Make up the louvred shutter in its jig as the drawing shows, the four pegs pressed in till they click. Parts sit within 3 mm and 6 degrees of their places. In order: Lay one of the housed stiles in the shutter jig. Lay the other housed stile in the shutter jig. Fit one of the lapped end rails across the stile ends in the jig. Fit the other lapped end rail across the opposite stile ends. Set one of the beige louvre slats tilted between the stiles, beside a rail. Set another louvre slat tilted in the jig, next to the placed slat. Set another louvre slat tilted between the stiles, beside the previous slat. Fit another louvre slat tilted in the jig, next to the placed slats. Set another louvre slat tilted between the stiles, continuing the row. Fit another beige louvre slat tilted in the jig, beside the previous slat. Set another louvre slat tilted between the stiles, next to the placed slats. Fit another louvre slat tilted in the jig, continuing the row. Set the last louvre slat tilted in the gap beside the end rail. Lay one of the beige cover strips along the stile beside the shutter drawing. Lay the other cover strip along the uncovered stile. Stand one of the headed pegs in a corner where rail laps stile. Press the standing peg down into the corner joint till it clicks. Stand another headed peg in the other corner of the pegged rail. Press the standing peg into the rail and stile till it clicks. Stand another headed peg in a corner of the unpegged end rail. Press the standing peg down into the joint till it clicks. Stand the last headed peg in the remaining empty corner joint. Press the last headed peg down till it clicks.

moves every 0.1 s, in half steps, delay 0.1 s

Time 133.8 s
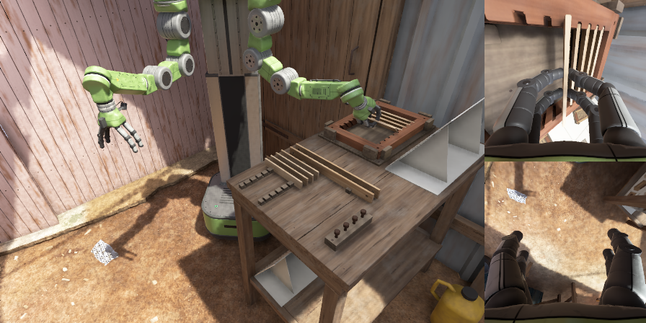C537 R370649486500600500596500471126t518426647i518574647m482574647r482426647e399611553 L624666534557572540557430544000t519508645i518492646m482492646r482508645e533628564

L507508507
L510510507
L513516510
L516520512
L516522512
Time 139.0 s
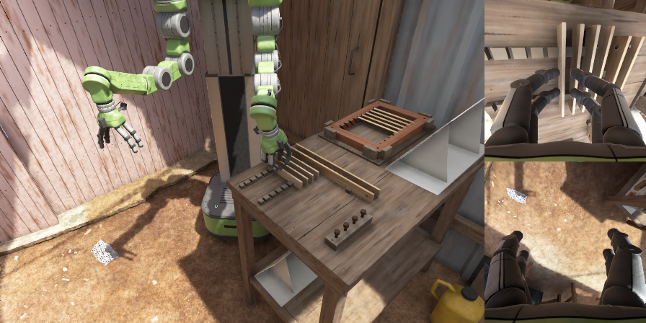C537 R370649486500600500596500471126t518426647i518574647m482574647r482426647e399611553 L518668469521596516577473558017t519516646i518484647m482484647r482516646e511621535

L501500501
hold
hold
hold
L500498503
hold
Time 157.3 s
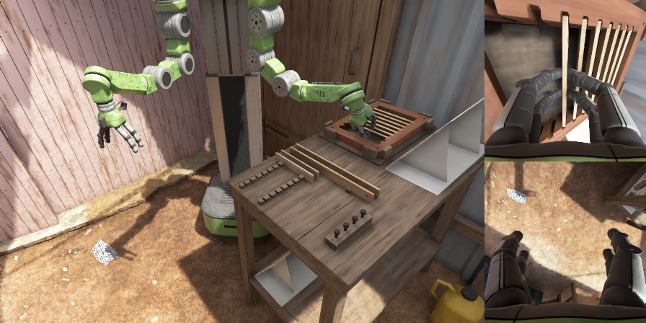C537 R370649486500600500596500471126t518426647i518574647m482574647r482426647e399611553 L617673529547581536565441548004t518508646i518489647m482489647r482509645e534630562

Lt500502499i500499499m500499499r500501499
Lt500502499i500499499m500499499r500502499
Lt500506501i500496500m500495500r500506501
L497494500r500506501
L487480493
L473462482m500499500r500502501
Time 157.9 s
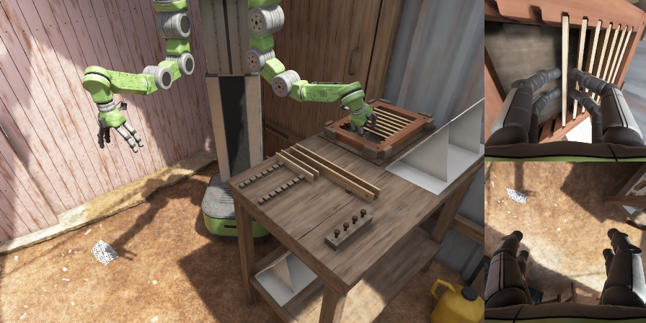C537 R370649486500600500596500471126t518426647i518574647m482574647r482426647e399611553 L616671528547581536565441548015t518515646i518484646m482484647r482515646e534630562

L454444470
L437436459499500501500
L417452452496500507500
L401476445493498510500
L395492442492498512500
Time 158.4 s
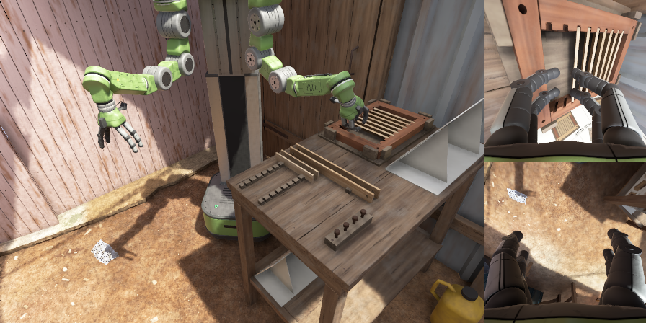C537 R370649486500600500596500471126t518426647i518574647m482574647r482426647e399611553 L597660516544583533567445550016t518516646i518484646m482484647r482516646e529624559

L394498441492500514500
L392500442492500514500
L394498444490498513500
L394498444490498513500
L392498442490500513500
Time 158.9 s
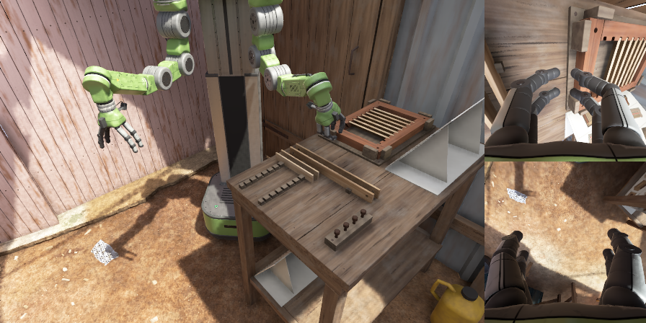C537 R370649486500600500596500471126t518426647i518574647m482574647r482426647e399611553 L569659500535590526572456554016t518516646i518484646m482484647r482516646e524620555

L392498442490500513500t500501500
L395498442489500514500
L394498441491500516500
L394502444490500513500
L408516452492500512500
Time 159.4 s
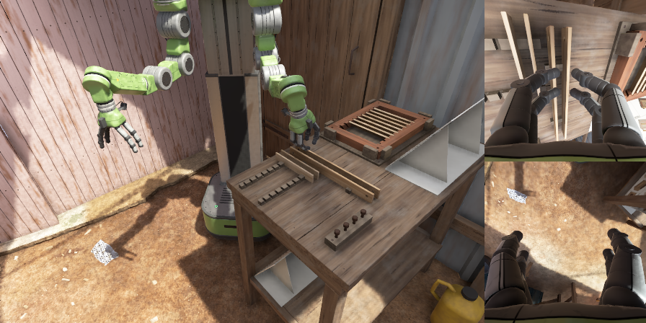C537 R370649486500600500596500471126t518426647i518574647m482574647r482426647e399611553 L540660484526595519576468557017t518516646i518484646m482484647r482516646e518617547

L427532461493500510500
L457540479
L484538493496500504500
L497522500
hold
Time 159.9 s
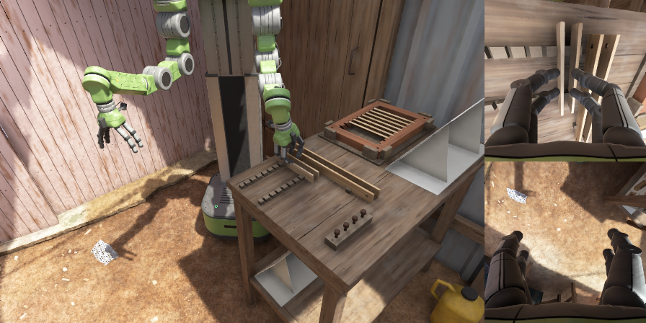C537 R370649486500600500596500471126t518426647i518574647m482574647r482426647e399611553 L530668478521597516577474558017t518516646i518484646m482484647r482516646e516624543

hold
L500500503
Le500456503
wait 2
L501506501
L500516500501500499500
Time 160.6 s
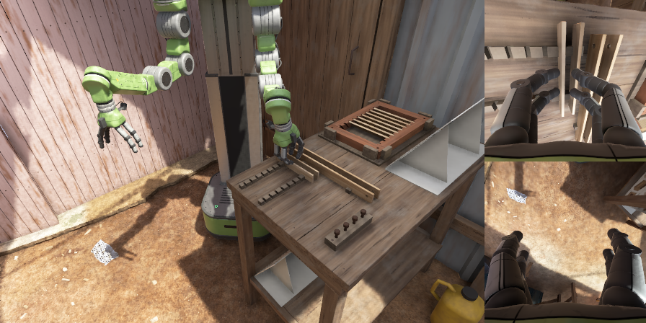C537 R370649486500600500596500471126t518426647i518574647m482574647r482426647e399611553 L530668478521597515577474558017t518516646i518484646m482484647r482516646e516625544

L500524500e498508496
L501528501e500508500
L500520503e501506501
hold
hold
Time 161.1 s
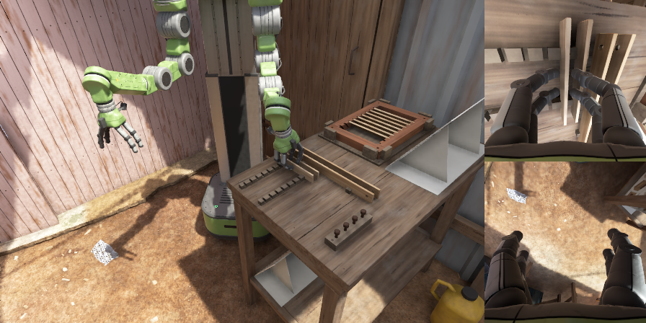C537 R370649486500600500596500471126t518426647i518574647m482574647r482426647e399611553 L530674477521596516577473558017t518516646i518484646m482484647r482516646e515627544

L501498501
Lt500498500i500503500m500503500r500498500
L501500501t500496500i500505500m500505500r500496500
Lm500505500r500496500
L502502504t500496500i500505500m500505500r500496500
Lt500496500i500505500m500505500r500496500
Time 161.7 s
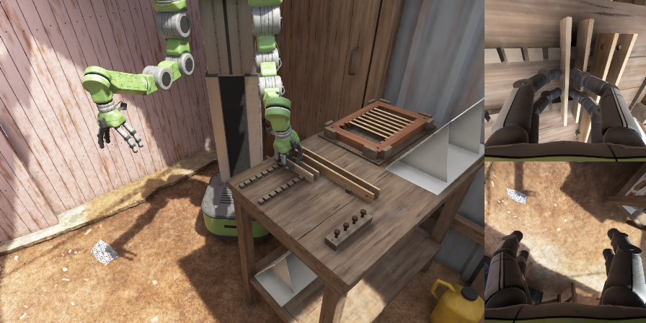C537 R370649486500600500596500471126t518426647i518574647m482574647r482426647e399611553 L530674477521596516577473558009t518513646i518488647m482488647r482513646e516627544

L503502503t500496500i500505500m500505500r500495500
Lt500496498i500507497m500507497r500493497
Lt500485492i500522487m500523487r500478488
Lt500475485i500535476m500535476r500465477
L500496503t500473483i500538472m500538472r500462473
